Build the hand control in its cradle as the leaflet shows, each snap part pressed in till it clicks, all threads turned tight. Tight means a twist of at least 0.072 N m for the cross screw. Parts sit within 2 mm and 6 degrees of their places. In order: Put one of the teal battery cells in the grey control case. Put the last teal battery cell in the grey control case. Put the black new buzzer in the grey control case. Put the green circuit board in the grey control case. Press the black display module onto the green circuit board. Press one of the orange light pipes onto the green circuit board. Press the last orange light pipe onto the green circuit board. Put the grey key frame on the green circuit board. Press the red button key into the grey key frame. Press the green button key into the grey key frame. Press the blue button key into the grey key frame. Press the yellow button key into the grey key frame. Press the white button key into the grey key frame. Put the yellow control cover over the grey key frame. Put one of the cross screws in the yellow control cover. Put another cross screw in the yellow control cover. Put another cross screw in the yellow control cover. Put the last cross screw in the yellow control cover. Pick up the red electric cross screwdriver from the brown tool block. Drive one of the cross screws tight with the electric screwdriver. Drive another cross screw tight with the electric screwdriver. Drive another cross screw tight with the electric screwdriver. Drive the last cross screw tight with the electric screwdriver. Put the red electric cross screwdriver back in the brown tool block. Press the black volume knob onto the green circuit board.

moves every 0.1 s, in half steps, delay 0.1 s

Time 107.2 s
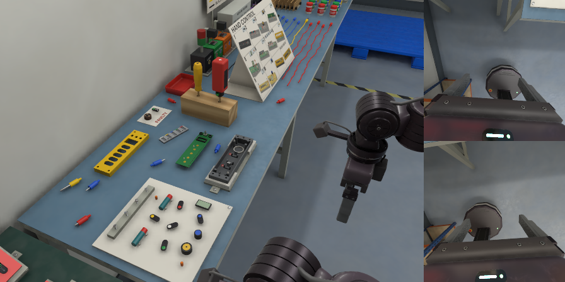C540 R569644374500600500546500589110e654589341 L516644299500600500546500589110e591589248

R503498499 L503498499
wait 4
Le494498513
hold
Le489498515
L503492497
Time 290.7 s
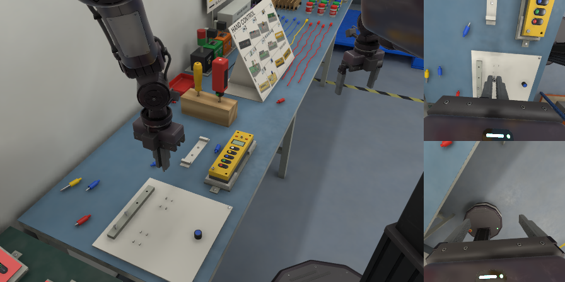C540 R610645489500600500594500533110e648589407 L470650408500600500590500456008e467523360

L606500533
L604504532e500536548
L602512532
L587532527
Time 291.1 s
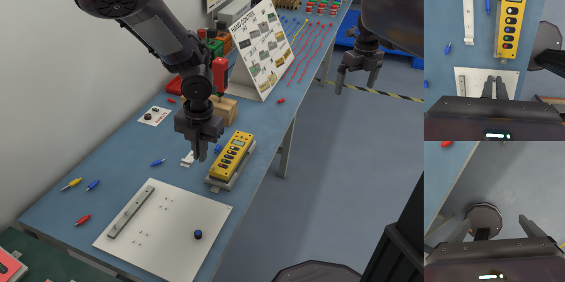C540 R610645489500600500594500533110e649589407 L492650416500600500590500456008e467529367

L568552520
L537552510
L513540501
L503520497
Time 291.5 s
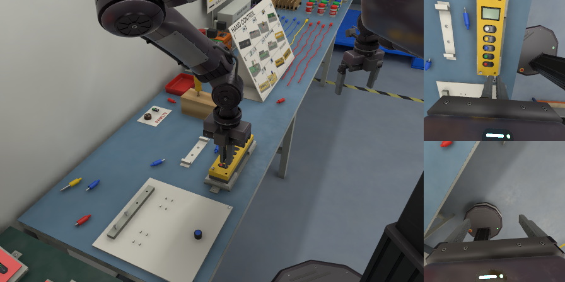C540 R610645489500600500594500533110e649589407 L507660421500600500590500456008e469540377

hold
L503498499499500502500
hold
hold
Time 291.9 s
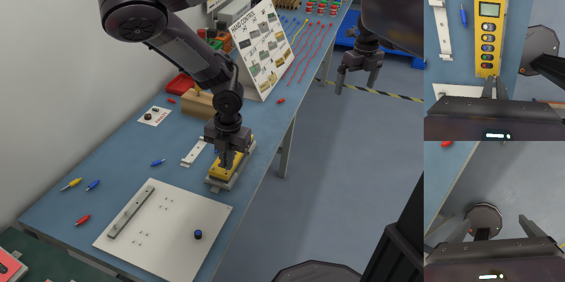C540 R610645489500600500594500533110e649589407 L507662420500600500590500456008e470541378

L500506500
L501510498500498500500
L502510496
L503508499
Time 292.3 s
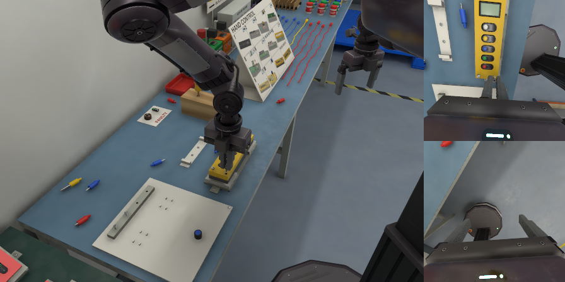C540 R610645489500600500594500533110e649589407 L507664421499600499590500457008e470542379

L503506499
hold
hold
hold
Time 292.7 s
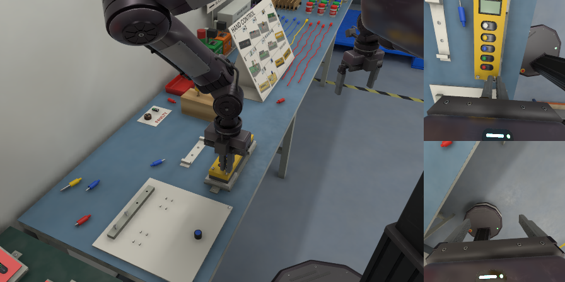C540 R610645489500600500594500533110e649589407 L507665421500600500590500457008e470543379

L503506499
L501514498
L503514499
L502512501
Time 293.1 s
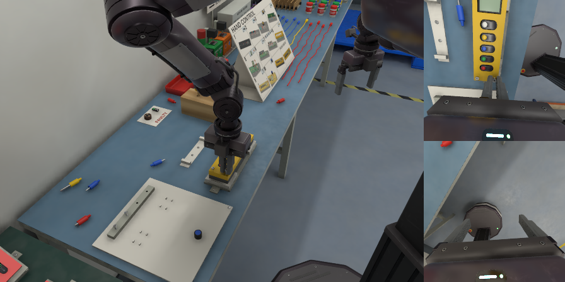C540 R610645489500600500594500533110e649589407 L507668421500600500590500457008e471544380

hold
hold
hold
hold
L503500499502500501514
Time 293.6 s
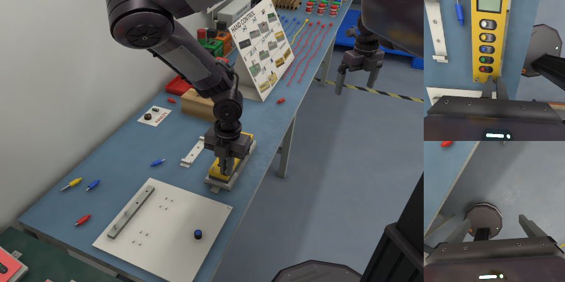C540 R610645489500600500594500533110e649589407 L507668421500600499590500457008e471545381

hold
hold
hold
L503500499500500500500
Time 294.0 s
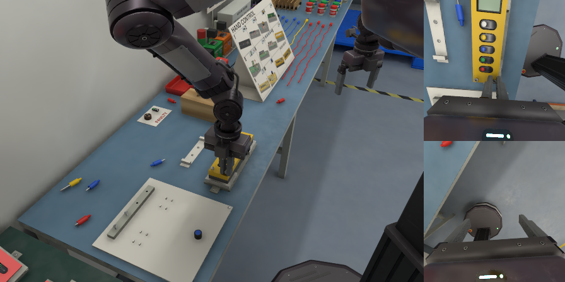C540 R610645489500600500594500533110e649589407 L507668421499600500590500457012e471545380

hold
L501490498
L501474498
L494452495
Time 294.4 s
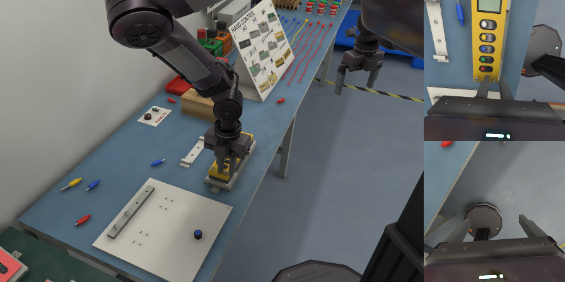C540 R610645489500600500594500533110e649589407 L507667421500600500590500457022e471545380

L479430488
L457430478
L433448465
L414468456
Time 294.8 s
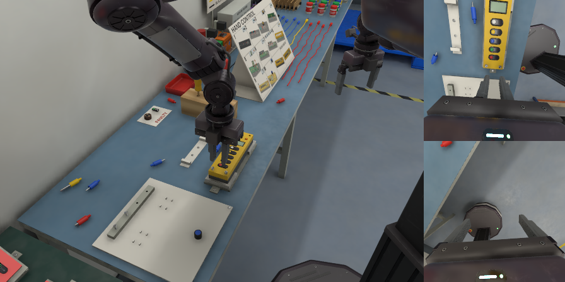C540 R610645489500600500594500533110e649589407 L500654417499600500590500457022e468535373

L406486455
L406496455
L406498455
L406498455
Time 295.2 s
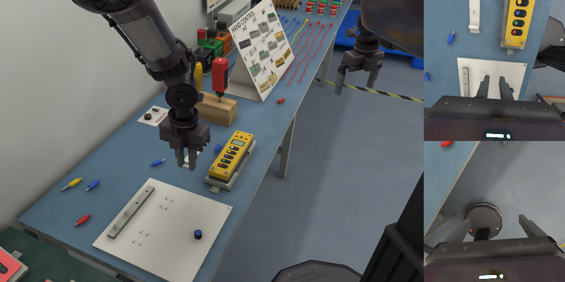C540 R609645489500600500594500533110e649589407 L479651408500600500590500457022e467525361

L407498453
L405500452
L405504454
L414518458
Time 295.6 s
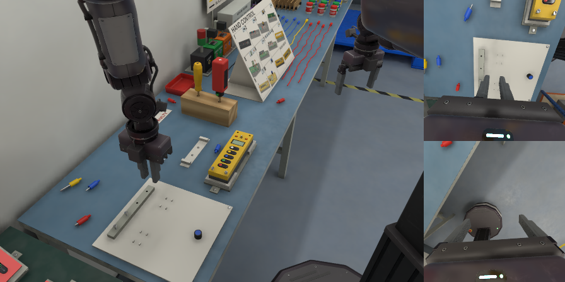C540 R610645489500600500594500533110e648589407 L457652398500600500590500457022e468520356

L428538465
L452546476
L477542487
L495526496
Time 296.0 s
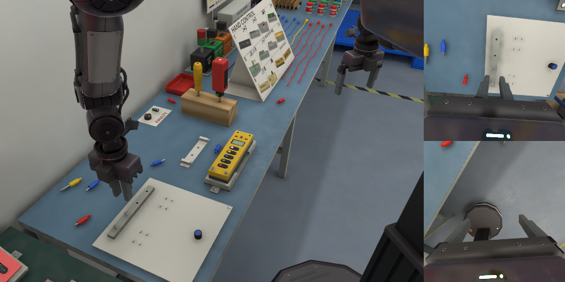C540 R609645489500600500594500533110e648589407 L443661391500600500590500457022e467526361

L503510499
hold
L503498499
Le498496510
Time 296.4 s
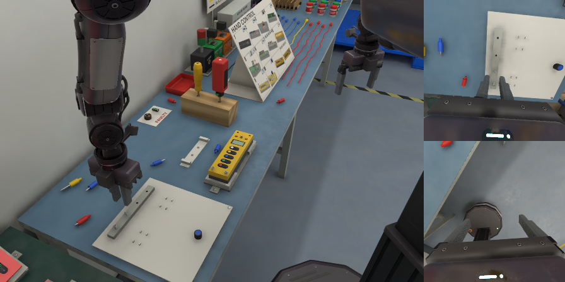C540 R610645489500600500594500533110e648589407 L443663391500600500590500457022e467528361

hold
hold
hold
hold
hold
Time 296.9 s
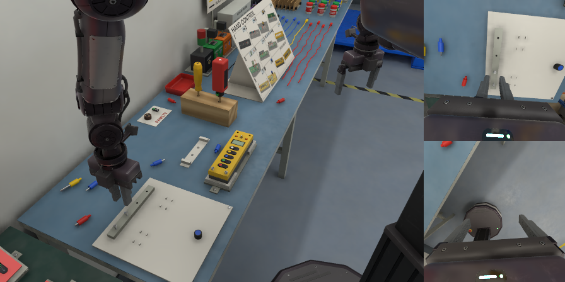C540 R610645489500600500594500533110e648589407 L443663391499600500590500457022e467527362

L503498497
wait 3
L503512499
L503526499
L504540500
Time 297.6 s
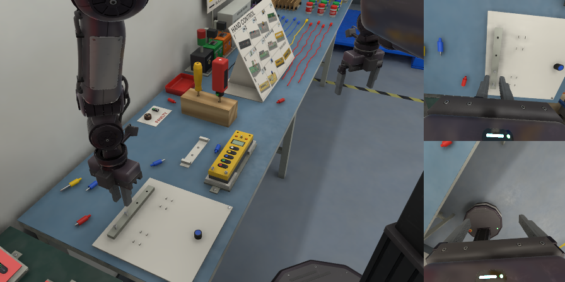C540 R610645489500600500594500533110e648589407 L443664391499600500590500457022e467528363

L503544499
L503536499
L503524499
L503512499
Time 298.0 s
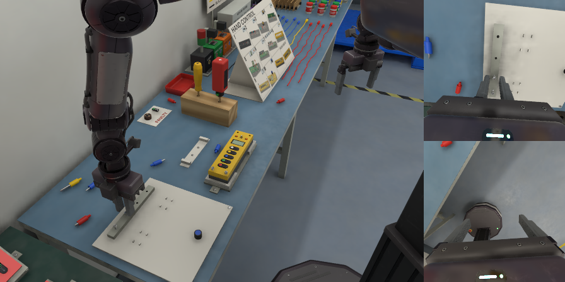C540 R609645489500600500594500533110e649589407 L443673391500600500590500457022e468535368

hold
hold
hold
L503496499500500500478
hold
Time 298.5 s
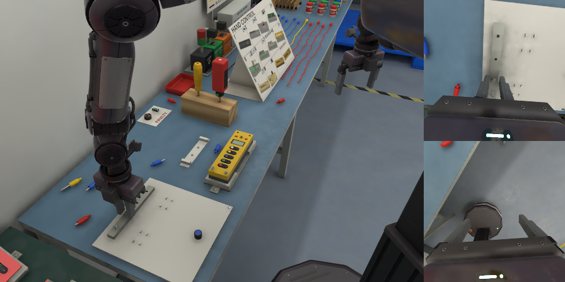C540 R610645489500600500594500533110e649589407 L443675391500600500590500457022e468537369

hold
L501498498
hold
hold
